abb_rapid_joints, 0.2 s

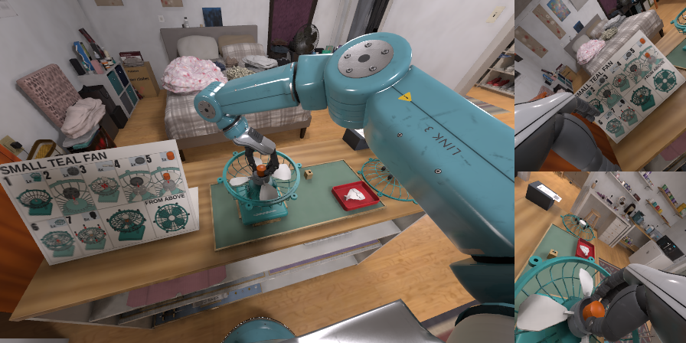R joints 115 2 -120 65 114 -108 173, 510 -121 190, 0 -1 -100, -47 -88 1, 20, tips 14 29 124, 25 63 125, 6 65 125. L joints -5 64 68 138 89 -111 24, 300 426 317, 0 0 -100, -100 0 0, 96, tips 15 12 123, 21 -106 124, 4 -106 125. Torso joints 273. Base. Head -14 46. Camera 160 -20 549, 68 -17 -72, -25 -97 0
T_ROB_R: MoveAbsJ [114.7,1.7,-120.2,65.3,113.5,-108.4,172.9], vmax, fine, tool0;
T_ROB_R: g_MoveTo 20.0;
T_ROB_R: Set_thumb [14.2,29.0,123.8];
T_ROB_R: Set_index [24.6,63.3,125.4];
T_ROB_R: Set_middle [6.1,64.6,125.0];
T_ROB_L: MoveAbsJ [-5.2,63.5,68.3,137.7,89.2,-111.5,24.3], vmax, fine, tool0;
T_ROB_L: g_MoveTo 96.0;
T_ROB_L: Set_thumb [15.1,12.0,123.1];
T_ROB_L: Set_index [21.2,-105.6,124.2];
T_ROB_L: Set_middle [4.1,-106.2,125.3];
Set_torso [273.2];
Set_base [0.0,0.0,0.0];
Set_head [-14.3,45.8];

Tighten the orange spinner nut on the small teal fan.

T_ROB_R: MoveAbsJ [115.8,2.3,-120.1,69.0,110.7,-107.2,169.1], vmax, fine, tool0;
T_ROB_R: g_MoveTo 18.9;
T_ROB_R: Set_thumb [14.1,28.0,123.8];
T_ROB_R: Set_index [24.6,63.4,125.4];
T_ROB_R: Set_middle [6.1,64.7,125.0];
T_ROB_L: MoveAbsJ [-5.2,63.5,68.3,137.7,89.1,-111.5,24.3], vmax, fine, tool0;
Set_base [0.0,0.1,0.0];
